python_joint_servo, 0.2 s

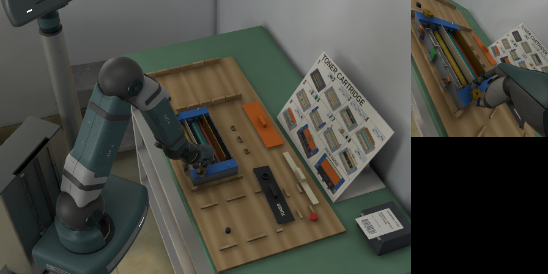R joints -70 24 138 -19 2, 197 412 82, -1 2 -100, 37 93 1, 1, tips 1 36 124, 28 59 125, 6 45 71. Torso joints 674. Base. Camera 675 -641 1386, -29 65 -71, 92 40 0
arm.servo_j([-1.214, 0.412, 2.407, -0.333, 0.027])
arm.gripper.move(0.001)
arm.move_thumb(0.001, 0.036, 0.124)
arm.move_index(0.028, 0.059, 0.125)
arm.move_middle(0.006, 0.045, 0.071)
torso.move(0.674)
base.move(0.000, 0.000, 0.000)

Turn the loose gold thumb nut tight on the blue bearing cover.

arm.servo_j([-1.215, 0.412, 2.407, -0.333, 0.028])
arm.gripper.move(0.000)
arm.move_thumb(0.014, 0.046, 0.123)
arm.move_index(0.022, 0.047, 0.120)
